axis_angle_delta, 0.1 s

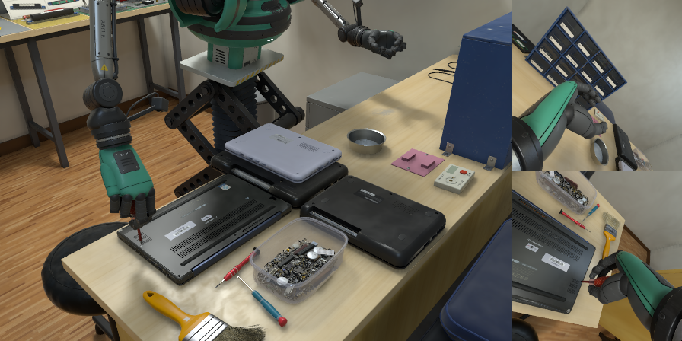R 208 -649 90, -23 -3 -97, 92 -33 -20, 10, tips 16 33 124, 25 58 125, 6 56 125, -10 43 56, -22 42 51. L 363 211 207, 37 -93 -2, -93 -36 -3, 42, tips 15 -18 124, 23 -75 126, 6 -75 125, -10 -40 66, -21 -39 60. Base. Camera 765 -1092 584, -47 72 -51, 84 54 -2

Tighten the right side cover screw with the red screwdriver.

right position: 0.1 -0.1 0.7; rotation: 0.00 0.00 1.00 11.0; gripper: 0.1; thumb: 0.2 1.6 -0.5; index: -0.2 -0.9 -0.3; middle: 0.0 -0.4 -0.2; ring: 0.0 0.0 0.0; little: 0.0 0.0 0.0
left position: 0.0 0.0 0.0; gripper: 4.2; thumb: 0.0 0.0 0.0; index: 0.0 0.0 0.0; middle: 0.0 0.0 0.0; ring: 0.0 0.0 0.0; little: 0.0 0.0 0.0
base: 0.0 0.0 0.0
